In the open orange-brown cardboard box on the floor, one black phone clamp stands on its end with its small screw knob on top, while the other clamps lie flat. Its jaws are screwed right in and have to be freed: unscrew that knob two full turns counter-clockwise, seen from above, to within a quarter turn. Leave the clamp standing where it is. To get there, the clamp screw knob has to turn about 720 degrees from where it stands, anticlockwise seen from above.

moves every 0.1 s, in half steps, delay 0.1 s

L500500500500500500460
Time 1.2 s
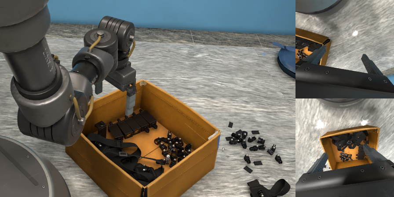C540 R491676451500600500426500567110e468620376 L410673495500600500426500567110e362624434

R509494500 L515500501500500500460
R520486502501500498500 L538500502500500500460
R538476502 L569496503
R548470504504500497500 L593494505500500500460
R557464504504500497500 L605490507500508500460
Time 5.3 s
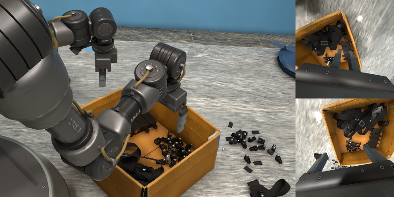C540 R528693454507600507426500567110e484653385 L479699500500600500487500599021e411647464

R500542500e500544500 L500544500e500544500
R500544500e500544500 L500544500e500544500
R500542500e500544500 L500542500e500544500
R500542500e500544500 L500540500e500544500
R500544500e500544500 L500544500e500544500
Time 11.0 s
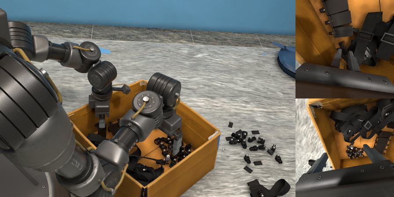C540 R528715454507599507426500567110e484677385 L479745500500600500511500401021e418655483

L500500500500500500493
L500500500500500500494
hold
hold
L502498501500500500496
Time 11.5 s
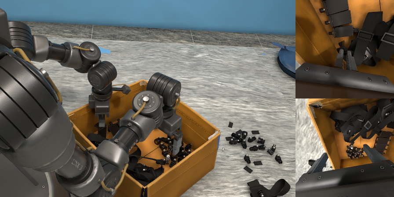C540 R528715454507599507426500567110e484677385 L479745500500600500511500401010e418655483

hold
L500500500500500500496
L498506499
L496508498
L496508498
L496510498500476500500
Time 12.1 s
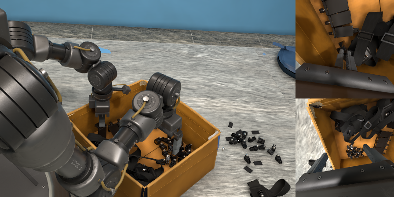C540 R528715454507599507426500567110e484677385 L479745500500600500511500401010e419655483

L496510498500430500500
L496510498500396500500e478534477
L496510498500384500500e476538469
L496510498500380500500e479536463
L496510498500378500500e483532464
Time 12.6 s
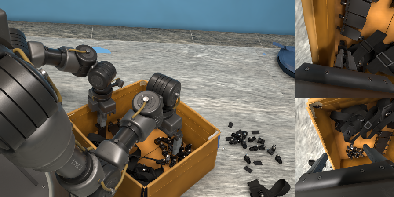C540 R528715454507599507426500567110e484677385 L479745500500600500566500425010e415661479

L496510498500380500500e487528461
L496510498498380499500e492526461
L496510498498380499500e495520463
L496510498500380500500e499518465
L495510497500378500500
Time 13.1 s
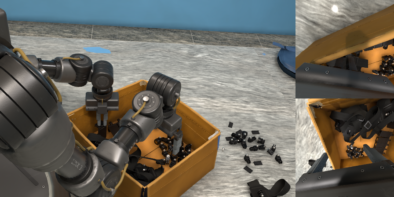C540 R528715454507599507426500567110e484677385 L479745500500600500598500520010e412667470

L495510497500380500500
L495510497498382499500
L495510497497380501500
L495512497499380502500
L496512495499380502500e513494489
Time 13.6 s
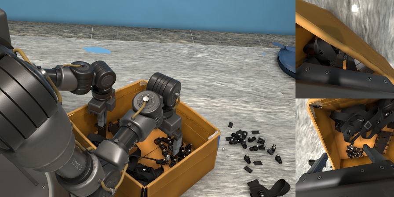C540 R528715454507599507426500567110e484677385 L479745500501600500531499595010e414669463

L496510495497380501500e504498497
L496512495497382501500e497500501
L494512494497382501500e498502499
L494512494497380501500e498502499
L494512494497380501500e498500499
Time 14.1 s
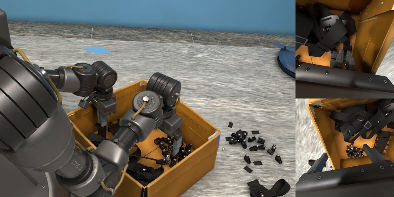C540 R528715454507599507426500567110e484677385 L479745500500600501433499575010e416668462

L496512495497380501500e500500500
L496512495497380501500e498500499
L497512494498380499500e498502499
L497512494498380499500e499500497
L496512495498380499500e502500496
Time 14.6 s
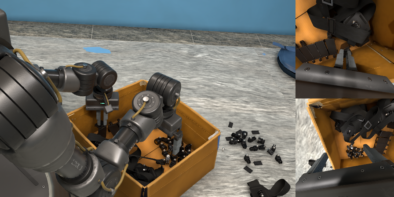C540 R528715454507599507426500567110e484677385 L479745500500600501402500480010e416668462

L496512495497380501500e502500496
L496512495497380501500e501502498
L496510495497406501500e498500499
L497506496500450500500e497500501
L499502497
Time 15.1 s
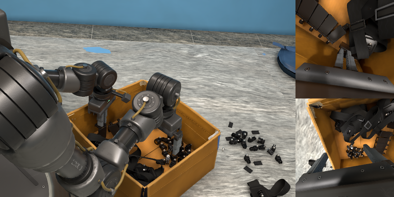C540 R528715454507599507426500567110e484677385 L479745500500600500463500407010e416668462

L499500497
L501498498497500501511
hold
hold
hold
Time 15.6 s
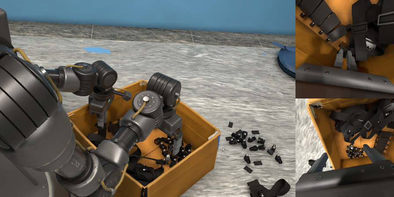C540 R528715454507599507426500567110e484677385 L479745500500600500470500405020e416668462

L500500500500524500500
L500500500500570500500
L499500502500604500500
L499500502500616500500
L500500500498618499500
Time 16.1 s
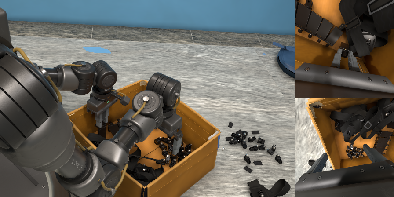C540 R528715454507599507426500567110e484677385 L479745500499600500434500425021e414668464

L500500500498618499500
L500500500498616499500e496490537
L500500500500616500500
L497500501500618500500
L500498500498616499500
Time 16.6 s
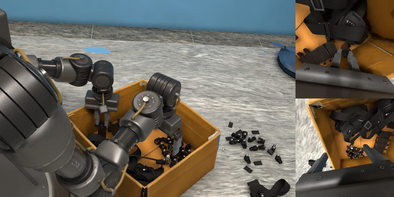C540 R528715454507600507426500567110e484677385 L479745500500600501402500520021e412666472

L500500500498616499500
L500500500500618500500
L498500499499618502500
L500498500499616502500
L500498500500616500500
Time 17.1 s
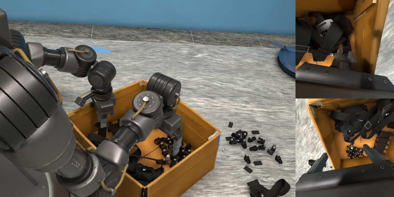C540 R528715454507599507426500567110e484677385 L479745500500600500469500595021e416660481

L500500500500618500500
L500500500500618500500
L500500500500616500500
L499500502499616502500
L500498500499616502500
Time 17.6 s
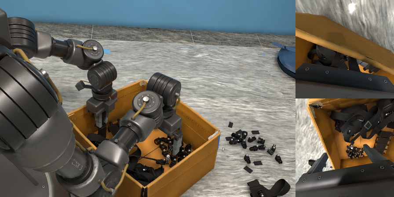C540 R528715454507599507426500567110e484677385 L479745500500600500566500575021e421652485

L502498501500618500500
L501500498500618500500
L501500498500618500500
L500498500500620500500
L499500502500618500500
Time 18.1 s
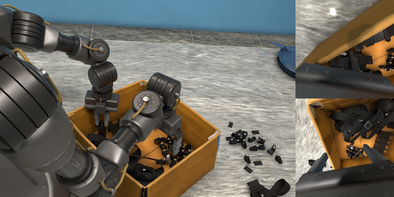C540 R528715454507600507426500567110e484677385 L479745500500600500598500481021e426646485

L500500500500618500500
L501500498500618500500
L500500500500618500500
L500498500500594500500
L500498500500548500500
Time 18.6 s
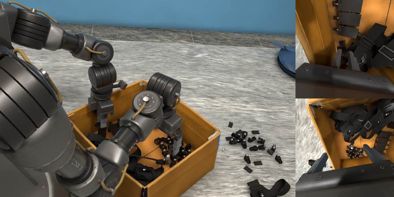C540 R528715454507600507426500567110e484677385 L479745500500600500532500405021e429643484

hold
L500500500500500500500
hold
L500500500500500500493
hold
L500500500500500500493
L500500500500500500494
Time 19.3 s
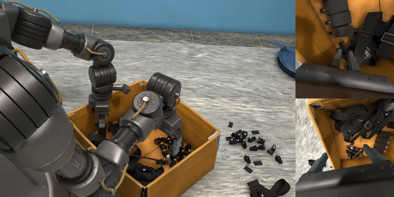C540 R528715454507599507426500567110e484677385 L479745500500600500511500401014e430643484

hold
hold
hold
L500500500500500500496
hold
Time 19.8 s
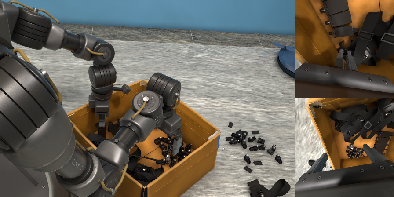C540 R528715454507600507426500567110e484677385 L479745500500600500511500401010e430643484

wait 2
L500504500
L498506499
L498508499
L496510498500492500500
L496512498500454500500
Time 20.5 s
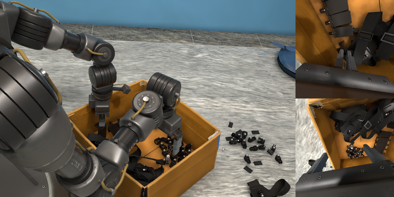C540 R528715454507599507426500567110e484677385 L479745500500600500511500401010e430642484

L496512498500410500500
L496512498500386500500
L496512498498382499500
L496512498498380499500
L495512497500380500500
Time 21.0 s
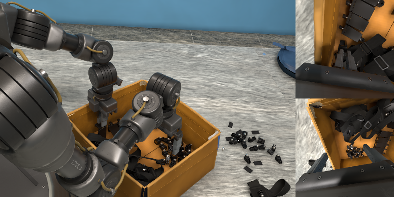C540 R528715454507599507426500567110e484677385 L479745500500600500574500433010e429644484

L495512497500380500500
L496512498500380500500
L496512498498380499500
L496512498500380500500
L495512497498380499500
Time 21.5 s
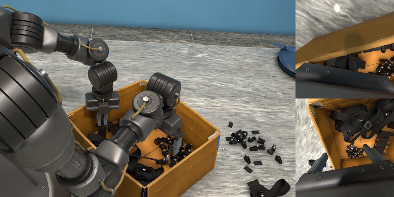C540 R528715454507599507426500567110e484677385 L479745500500600500595500530010e424648485

L495512497498380499500
L495512497498380499500
L495512497499380502500
L495512497499380502500
L495512497498380499500
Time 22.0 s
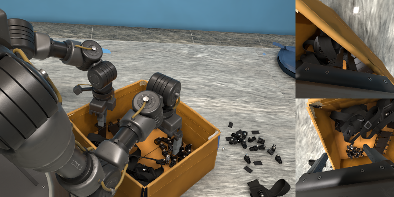C540 R528715454507599507426500567110e484677385 L479745500500600501521499598010e419654484

L495512497498378499500
L495512497498380499500
L495512497499380502500
L497512496499382502500
L497512496499380502500
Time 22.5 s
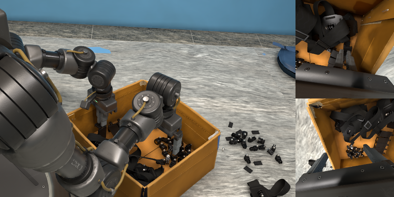C540 R528715454507599507426500567110e484677385 L479745500500600501426500567010e414663478

L495512497498380499500
L495512497498380499500
L496512498500380500500
L496512498500380500500
L496512498500380500500
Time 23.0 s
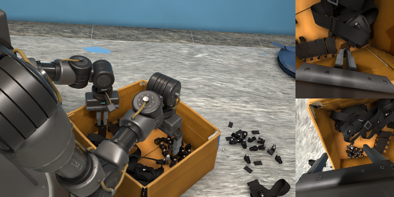C540 R528715454507599507426500567110e484677385 L479745500500600500405500470010e412668468

L496512498500380500500
L496512498500380500500e516496479
L495512497500380500500e511496488
L495512497498382499500e506498494
L495512497498380499500e501500498
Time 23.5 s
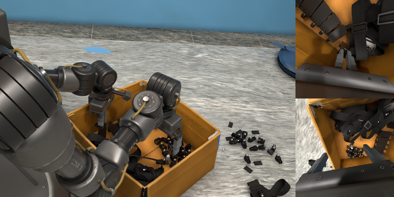C540 R528715454507599507426500567110e484677385 L479745500500600501479501402010e415668462

L495514497499386502500e500502500
L495514497499426502500e499502502
hold
L495514497499494502500
hold
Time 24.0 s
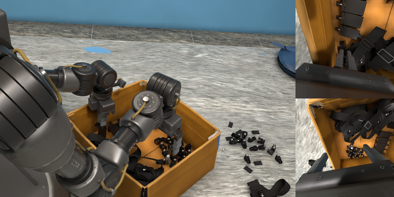C540 R528715454507599507426500567110e484677385 L479745500500600500550500413010e415668462

hold
L496508498
L498504499
L498502499
L498500499500500500511
L498498499
L500498500
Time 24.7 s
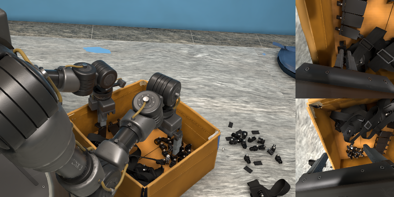C540 R528715454507600507426500567110e484677385 L479745500500600500551500414010e415668462

hold
L500496500
L500478500
L500454500500502500500
L500426500500514500500e493504496
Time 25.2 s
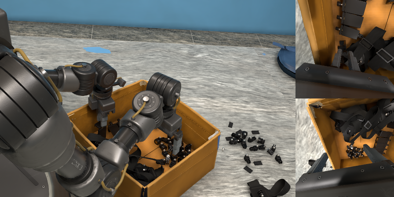C540 R528715454507600507426500567110e484677385 L479743500500600500550500414021e415669461

L500408500499530502500e495502504
L501406498499538502500e494500515
L500416500500540500500e491500520
L500436500500540500500
L500456500499540502540
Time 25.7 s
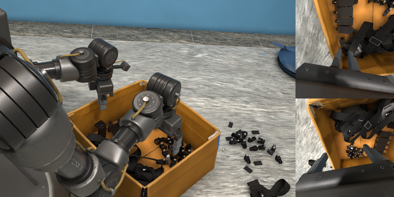C540 R528715454507600507426500567110e484677385 L479722500500600500529500404021e412670463

L500476500499540502540
L500486500500536500540
L500494500500524500540
L500498500500510500540
L500500500500502500540
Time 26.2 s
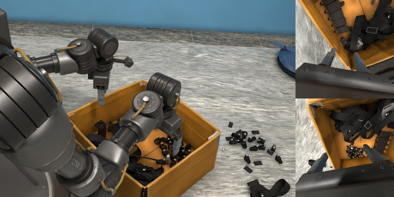C540 R528715454507599507426500567110e484677385 L479715500500600500498500400062e411670465

L500500500500498500533
hold
hold
hold
hold
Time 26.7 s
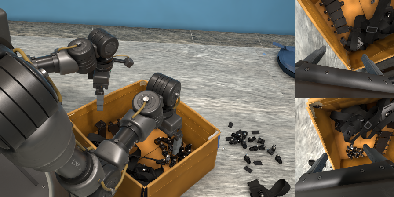C540 R528715454507599507426500567110e484677385 L479715500500600500498500400110e411670465

hold
hold
hold
hold
hold
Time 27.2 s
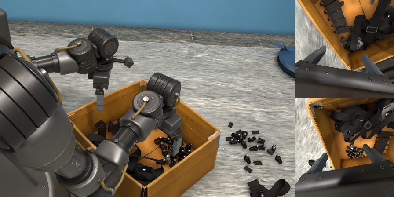C540 R528715454507599507426500567110e484677385 L479715500500600500498500400110e411670465

hold
hold
hold
hold
hold
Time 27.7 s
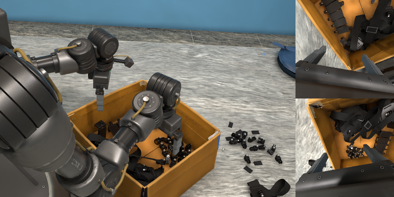C540 R528715454507599507426500567110e484677385 L479715500500600500498500400110e411670465

done
